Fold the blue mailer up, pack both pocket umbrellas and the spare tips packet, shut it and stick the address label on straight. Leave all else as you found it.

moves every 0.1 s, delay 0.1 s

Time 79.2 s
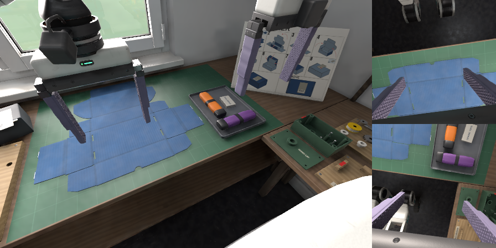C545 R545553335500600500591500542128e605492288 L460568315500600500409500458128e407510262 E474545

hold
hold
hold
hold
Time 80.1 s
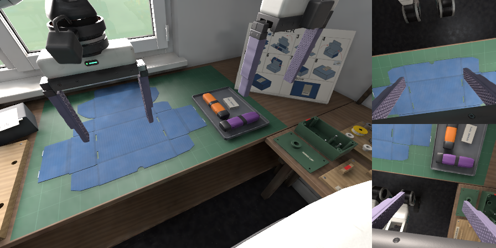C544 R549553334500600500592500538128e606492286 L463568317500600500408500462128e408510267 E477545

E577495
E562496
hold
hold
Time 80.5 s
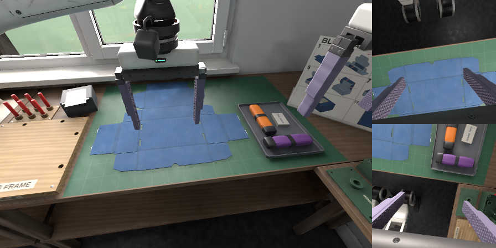C543 R576553314500600500600500510128e618492251 L490568323500600500400500490128e422511291 E493544

hold
hold
hold
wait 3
R503500501501501501500
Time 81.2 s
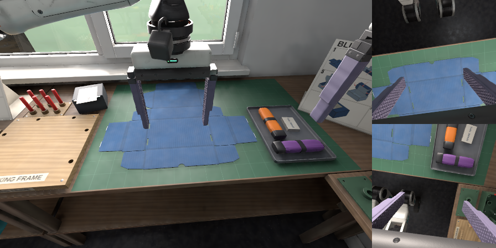C543 R579553311500600500600500506128e618492247 L493568323500600500400500493128e424511294 E495543

R508500502503502502500
R512500503505503503500e511511488
R515501504506504505500e513514484
R517502505507504506500e517521482
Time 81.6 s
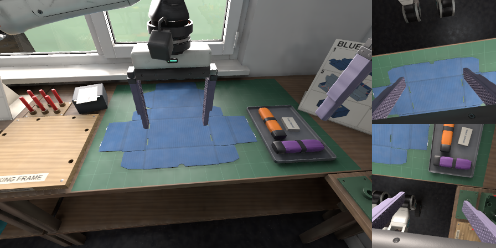C543 R583553312496600506600504503128e621495244 L493568323500600500400500493128e424511293 E495543

R517504506509504507500e519529482
R514507508510503508500e519534483
R509509511510502509500e517538487
R503510513510500509500e514540493
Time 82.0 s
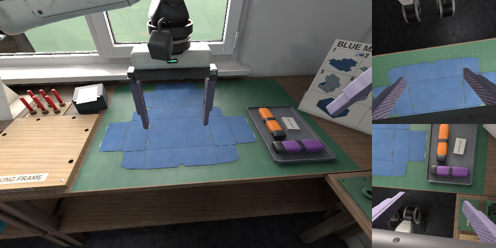C543 R590556315485597520599515499128e629508236 L493568323500600500400500493128e424511294 E495543

R496510516510499509500e512543498
R488509518510497509500e508542506
R481507519510495509500e506541509
R476504519510494508500e501538514
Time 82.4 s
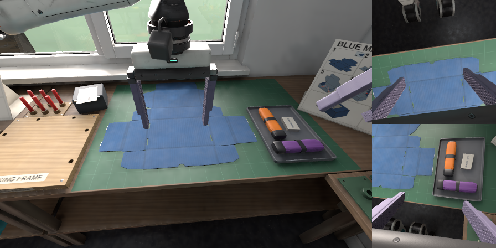C543 R587560323470589534595529506128e634526236 L493568323500600500400500493128e424511294 E495543

R472500519510494506500e499533519
R471498517509494505500e497525520
R473496515508494504500e495520519
R478495512506495503500e496515515
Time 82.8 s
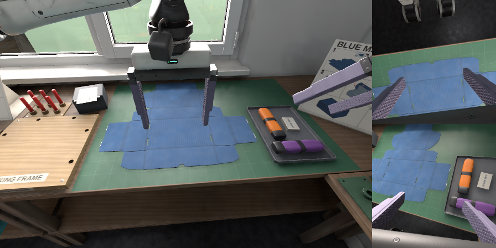C543 R575560331459581543591536520128e634541243 L493568323500600500400500493128e424511294 E495543

R483496508504496502500
R490498504503497501500
R496499501
R500499500
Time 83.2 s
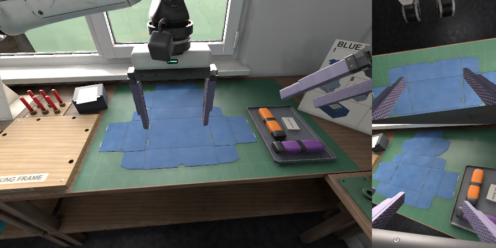C543 R569559334455577545589537527128e632546249 L493568323500600500400500493128e424511293 E495543

R500500500
hold
R500502502500501500460 L499501503501500500460
R497508511499504499460 L495504517507503500460
R492515522498508496460 L490508535514506500460
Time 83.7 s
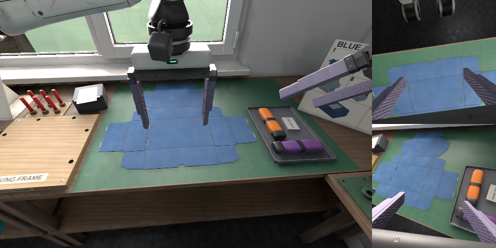C543 R568559335456577546590536525127e632546249 L492569325500600502400500494124e424511294 E495543

R487523534497513494460 L483510555521511501460
R485528542497517493460 L478508568527516503460e480505496
R484531545497518492460 L474501570530521506460e475503493
R485531546498518491460 L473495566530524509460e473504492
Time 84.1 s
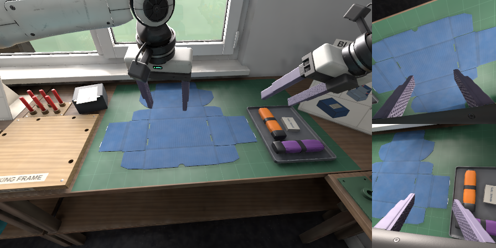C543 R563570350473583549596529504073e623555267 L485572350501594535401496513076e418513293 E495543

R485530546498517491460 L475492558529525511460e473506492
R485531545497517492476 L479491548527526514473e474507491
R485531545497518492500 L483490538524527516500e474505489
R485531545498518492500 L486491529522528517500
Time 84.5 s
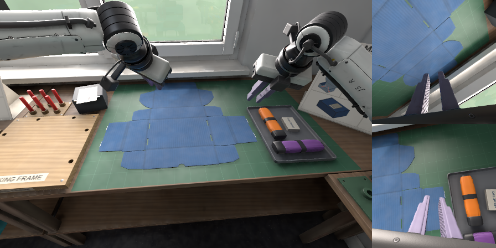C543 R557583370496588548596516478020e606559286 L475569373507572569416468543020e407515290 E495543

R485531544498517492500 L489494519520529518500
R486530543498516492500 L493498510518529519500
R488525536499514493500 L497502501516529520500
R491519526500510495500 L499507493514530521500
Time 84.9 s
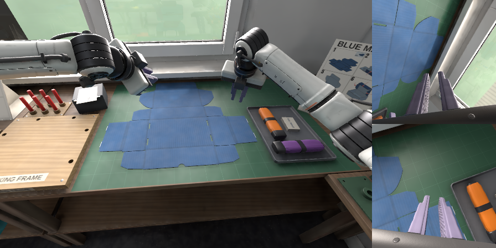C543 R550596389519589542589503454020e582557300 L471567381523554581453433558020e396518284 E495543

R496510514500505498500 L500512485513531521500e480498483
L501517478512531520500e482494482
L502523469510532520500
R501502500501500500500 L502526464509532520500
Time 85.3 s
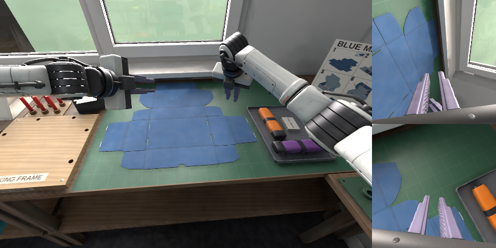C543 R549599394524589540586500448020e570554304 L471572375542549577498416555020e387518277 E495543

L506520471511531519500
L511512482514530519500
L515504494517528519500
L518500501519527519500
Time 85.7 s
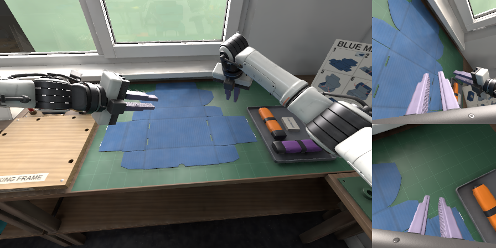C543 R549600394525588540586500448020e571555304 L474581362561551560549416522020e386511274 E495543

L517500503520527520500
L514502503520527521500
L511505502519526521500
L509508502519526521500
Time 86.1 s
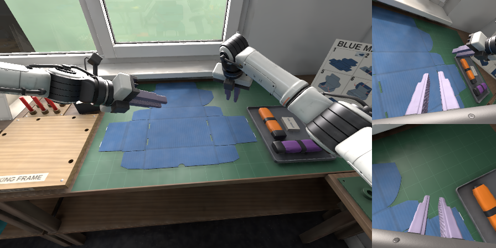C543 R549600394524588540586500448020e571555304 L481581363568554549571436473020e395506278 E495543

L506510502518526521500
L502513502518526522500
L499515502518526522500e511505509
L496517503517526523500e506511509
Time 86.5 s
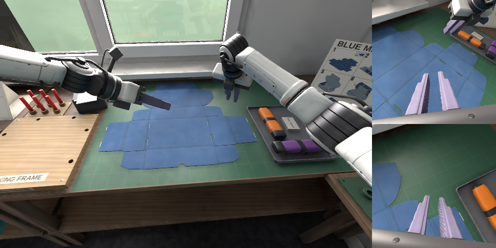C543 R549600394524588540586500448020e571555304 L483586364566564539566474430020e403504283 E495543

L491518506516525524500e504513509
L487518508515525524500e504514509
L482518509514526525500e504514508
L478518510514526526500e503516508
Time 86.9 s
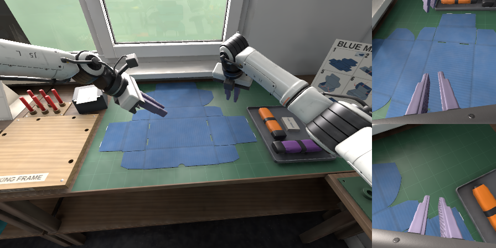C543 R549600394524588540586500448020e571555304 L478594366555577532536513407020e405509287 E495543

L475517513513525527500e506515508
L471515515511524528500e509514509
L467512516510524529500e513508509
L462510518508524530500e515507508
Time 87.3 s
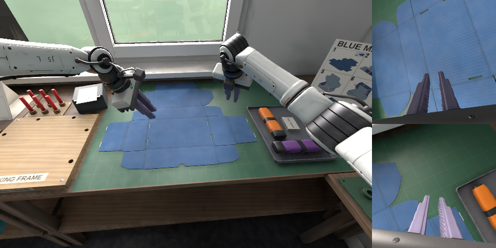C543 R549600394524588540586500448020e571555304 L467601372532590530488536407020e407516290 E495543

L459507519506523531500e518505508
L457503519505521532500e517504507
L454497519503520533500e517505506
L453494518501519533500e517507506
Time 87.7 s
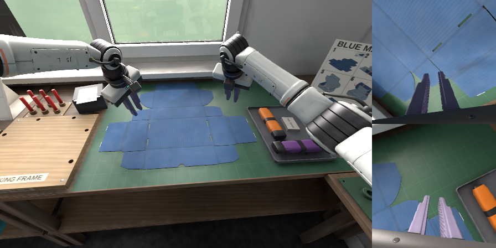C543 R549600394524588540586500448020e571555304 L448604381499594534442527423020e414519294 E495543

L459491514500515528500e514504505
L470491510499510521500e510505503
L483493505500505512500e505504503
hold
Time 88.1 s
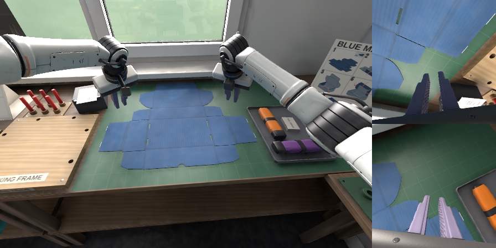C543 R549600394524588540586500448020e571555304 L433600387472589536422501437020e420522296 E495543

hold
L500500500
R500502500 L500503500
R500512500 L500513500
R501524499 L501525499
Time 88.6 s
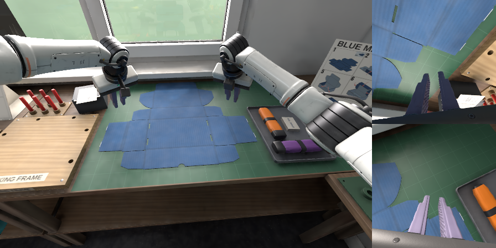C543 R549600394524588540586500448020e571555304 L432600387471588537422500437020e420522296 E495543

R501530499 L501531499
R500529499 L501529499500500500500
R499524498 L502524499
R498518497 L503518498
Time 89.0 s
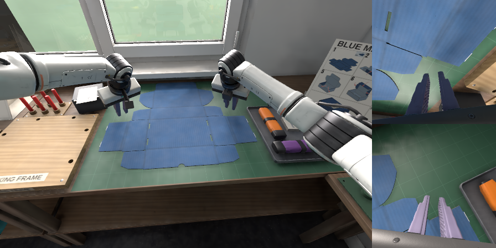C543 R549612394524588540585500448020e571560303 L432612386471588537422500437020e421528297 E495543

R495509493 L507509494e497506500
R491503487 L511503489e494501499
R492503480 L510503481
R495503473 L505503472
